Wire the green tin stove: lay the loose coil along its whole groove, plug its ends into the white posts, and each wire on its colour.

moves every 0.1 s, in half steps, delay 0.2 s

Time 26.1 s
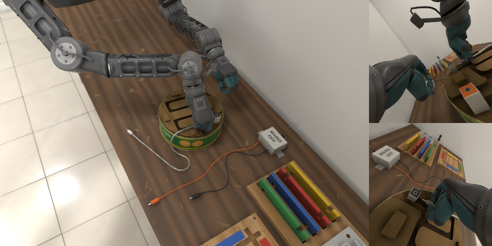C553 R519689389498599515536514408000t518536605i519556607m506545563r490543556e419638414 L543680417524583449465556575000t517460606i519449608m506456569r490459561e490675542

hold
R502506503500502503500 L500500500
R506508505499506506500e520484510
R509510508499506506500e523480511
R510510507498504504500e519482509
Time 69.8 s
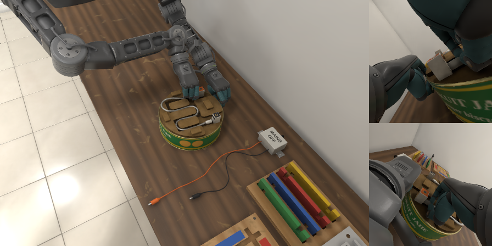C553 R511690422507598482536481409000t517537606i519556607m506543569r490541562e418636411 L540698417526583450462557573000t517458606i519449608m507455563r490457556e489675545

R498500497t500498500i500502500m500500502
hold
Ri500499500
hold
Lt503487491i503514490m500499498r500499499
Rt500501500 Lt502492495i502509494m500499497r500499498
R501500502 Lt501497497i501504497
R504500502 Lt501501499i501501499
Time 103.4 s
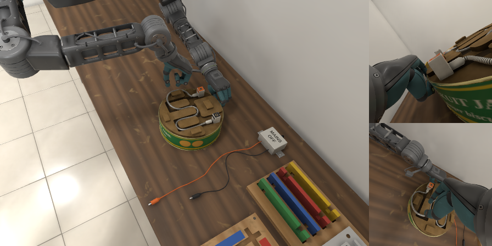C553 R494666415477597492593524529009t515530624i516564625m506543574r490540566e397616388 L540698417526583450463556574000t517460605i520449607m507456568r490458560e490675545

Rt501507498i501493498m500500497r499500497
Rt500500501i499501500m500500501r499500500
Ri499504501m500500501r500500501
R498502501500502500500t499496501
R497504502500506497500
R496508501499510496500
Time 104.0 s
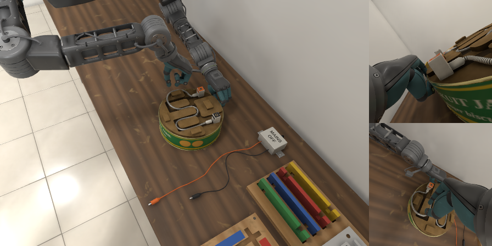C553 R494666415477597492593524529008t515530625i515563625m506543574r490540566e396616388 L540698417526583450463556574000t517460605i520449607m507456568r490458560e490675545

R493512500500512493500
R491514502501516492500
R491514504501518492500 Li500501499
R491514504501518492500
R492516503501516492500
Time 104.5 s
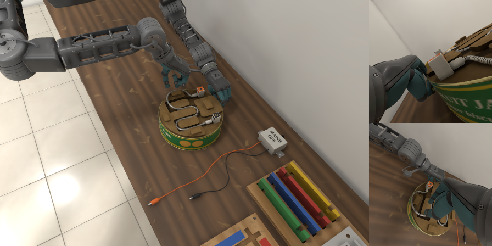C553 R493668416481598494596520520009t515530624i515563625m506543574r490540566e393617387 L540698417526583450463556574000t517460605i520449607m507456568r490458560e490675545

R491516502500516490500
R492514503500518490500
R491514504501518492500
R492514503501518492500
R492516503501518492500
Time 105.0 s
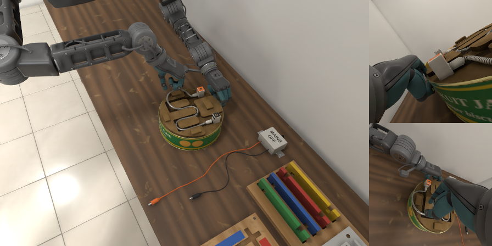C553 R491672417488599497599512505009t515530624i515563625m506543574r490540566e387621387 L540698417526583450463556574000t517460605i520448607m507456568r490458560e490675545

R491516504500518490500
R491516504498518491500
R490514503500516493500
R494512502500514493500
R496510501501512494500
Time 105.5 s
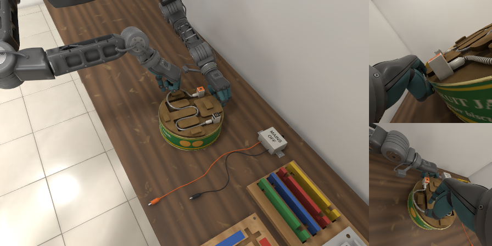C553 R489676418496600498599503488009t515530624i515563625m506543574r490540566e382626387 L540698417526583450463556574000t517460605i520448607m507456568r490458560e490675545

R497506502501508494500
hold
hold
R499500498
hold
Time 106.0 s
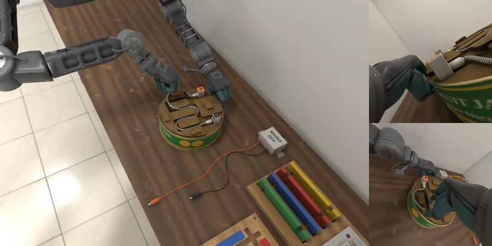C553 R489678418501600499598499481009t515530624i515563625m506543574r490540566e380629388 L540698417526583450463556574000t517460605i520448607m507456568r490458560e490675545

hold
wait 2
R500508500499502496500
R497516500497504490500
R494526502495508484500e475522506
R492530503495512479500e470530510 Li500502499
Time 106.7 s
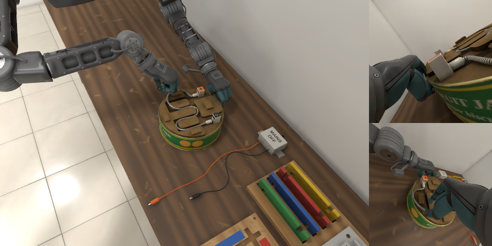C553 R489679418504600498598496480009t515530624i515563625m506543574r490540566e378630388 L540698417526583450463557574000t517460605i520448607m507456568r490458560e490675545

R495528506496514481500
R494524509498518487500
R496512515498522494500
R497506517499524498500 Lt501494497i502506497
R496504518500522500500 Lt501490495i502509494m500500498r500500499
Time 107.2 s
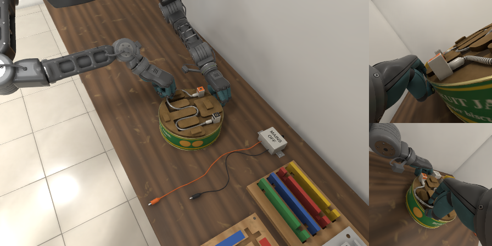C553 R488685419516598494593483469009t515530624i515563625m506543574r490540566e374636391 L539698417526583450463556574000t517460605i519448607m507456568r490458560e490675545

R496504518500516500500 Lt502488494i502511493m500500497r500499498
R496502515501508502500 Lt502488493i501512492r500499497
R499502508501504502500 Lt504486492i503514491m500500497
Ri500499500 Lt504485490i504515489m500499498r500500498
hold
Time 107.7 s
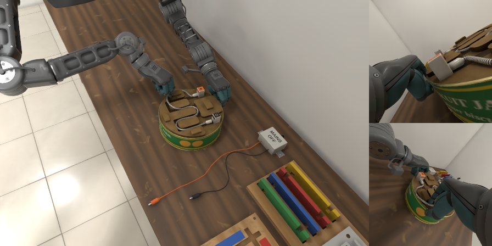C553 R487685422516598491587482455009t515530624i515564625m506543574r490540566e377642394 L540697417526582450463557574000t516458605i519449607m507456565r490457557e490675545

Lt503489493i503511492m500499497r500499498
Lt502494496i501506495r500499498
R501504504 Lt502499499i501502499r500499498
R500502507 Lt502501500i501500500m500500501r500499500
R498502511 Lt501501500m500501503r500501503
R499502513 Li500500499m500501505r500502504
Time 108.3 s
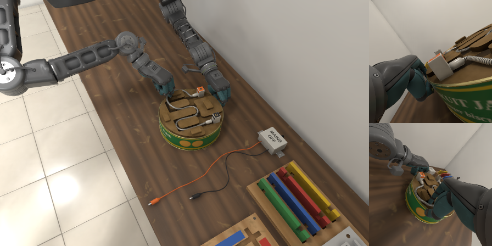C553 R487685422516598491587482455009t515530624i515564626m506543574r490540566e377642394 L540697417526583450463557574000t516459605i519449607m507455561r490456554e490675545

R499500513 Lm500501505r500502504
Li500501499r500501503
Ri500501500
Lt500499500m500500501
hold
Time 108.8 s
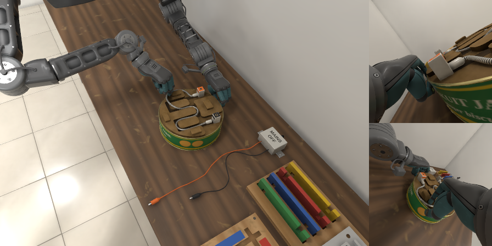C553 R487685424515598491587482454008t515530624i515563625m506543574r490540566e377642395 L540698417526583450463556574000t517461605i520448607m507456567r490458559e490675545

Rt500504500i500496500
Lt501498499
Rt500504500i500496500 Li500502499
Rt500504500i500496500
Ri501496500
R500502500t500504500i501495500
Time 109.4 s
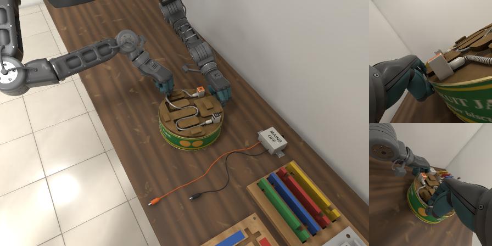C553 R487685424515598491587482455002t515535624i516559626m506543574r490540566e377642395 L540698417526583450463556574000t517460605i520449607m507456568r490458560e490675545

Rt500504500i501494500
Rt500504500i501494499
Rt500504500i501493498
Rt500504500i501493498
Rt500504500
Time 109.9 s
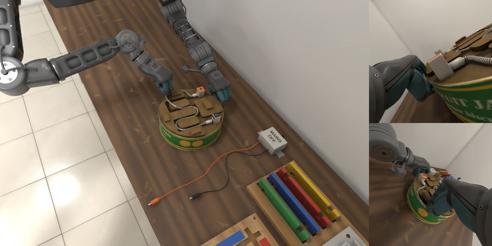C553 R487685424516598491587482455000t515540624i517554626m506543574r490540566e377642395 L540697417526582450463557574000t517460605i520449607m507456568r490458560e490675545

Rt500506500
hold
R499500498499500498500t500501500i499502500
R499502498497500492500t500491499i498509500
R499504498492500486500i499508500
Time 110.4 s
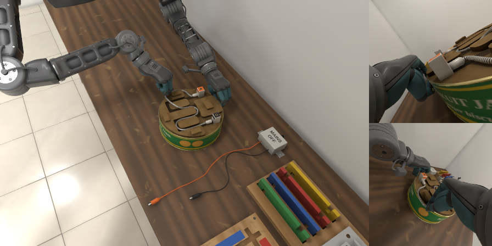C553 R487685424516598491587482455000t515541626i516553626m506543574r490540566e377642395 L540698417526583450463556574000t517460605i520449607m507456568r490458560e490675545

R501504494488500477500t500493499i499509500
R502504493486500471500i499509501e470514507
R501504492487500472500i498511502
R501504492489500478500i498513503
R504502492i497515503
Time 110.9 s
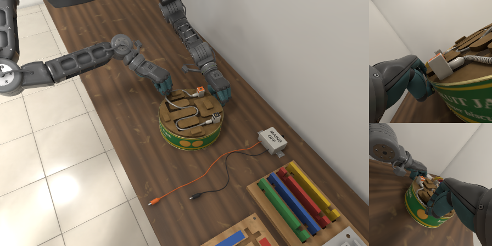C553 R487686424532593483583464458000t515533625i517553623m506543574r490540566e372645396 L539698418526583450463556574000t517460605i520448607m507456568r490458560e490675545

Ri497517504
Ri496519504 L500500497
Ri496520505
Ri496522505
Ri496524505
Rt500506500i497512505
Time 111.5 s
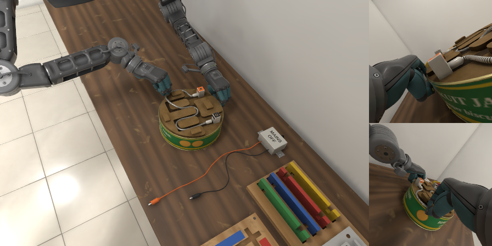C553 R487686424538590481581457459001t515533625i517554623m506543574r490540566e369647397 L539698418526583450463556574000t517460605i520448608m507456568r490458560e490675545

R507500492i499506503
R504500495t500506500i499503503
R500500497t500506500i499501502
Rt500507500
Rt500507499i501494499
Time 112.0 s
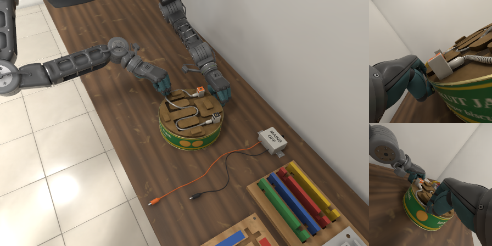C553 R487686423538590480580457459000t515539625i516555626m506543574r490540566e369647397 L540698417526583450463556574000t517460605i520449607m507456568r490458560e490675545

Rt500507499i501493498
Rt500505499
R500502500t500503499
hold
R500502500
hold
Rt501507498i501496499
Rt501512496i501491497m500500498r500500498
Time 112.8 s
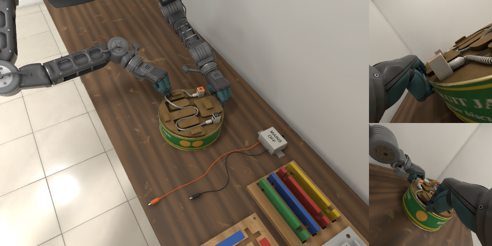C553 R487686424538590480580457459000t515540626i516553626m506543574r490540566e369647397 L540698417526583450463557574000t517460605i520449607m507456568r490458560e489675545

Rt502516494i503487495m500500497r500500497
Rt502516494i503486494m500500497
R500500500m500500497r500500497
R502498499502500499500m500500497r500500497
R503494498504500499500m500500497
R504488495507500500500i500487495m500500497r500500497
R504482492513502498500m500500497
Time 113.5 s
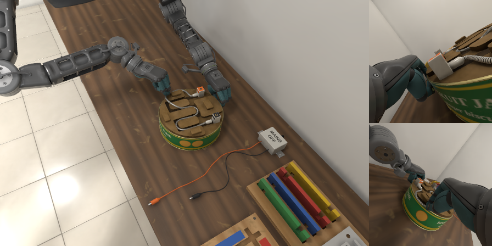C553 R487685424538590480580457459000t515543625i519552625m506544570r490540561e369647397 L540698417526583450463556574000t517460605i520449607m507456568r490458560e490675545

R503482490518506497500m500500497r500501497
R503484490526512495500m500500497
R504482489531514495500r500501498
R504484489531514495500m500501498r500501499
R503486490524510495500r500501499
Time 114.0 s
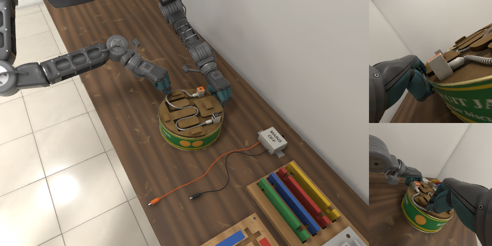C553 R488681422540591493576462448000t514543624i516552626m506544564r490541557e368646397 L540698417526583450463557574000t517460605i520449607m507456568r490458560e490675545

R501492494513506498500t502505498i501495498m500501498r500501499e498496497
Rt501503498i501496499m500500501r500501500e500494497
Ri501497499m500500503r500500502
Rm500499504r500499503
Rr500499503
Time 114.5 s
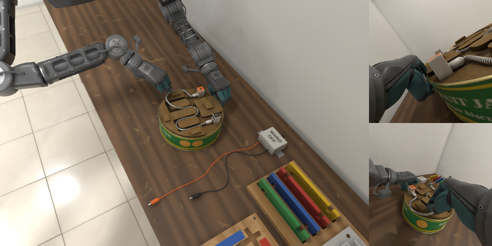C553 R489679421543590503572468438000t514542624i517553626m506545563r490543556e367646397 L540698417526583450463556574000t517460605i520449607m507456568r490458560e490675545

Rm500500502r500499502 Li500501499
R500500500t501504499
R502500503494504499500t501497500i500503500m500500503r500499502
R505500506487508499500t501484501i499515501m500499505r500499504
R508502514478512501500t501476500i498523500m500500506r500499506
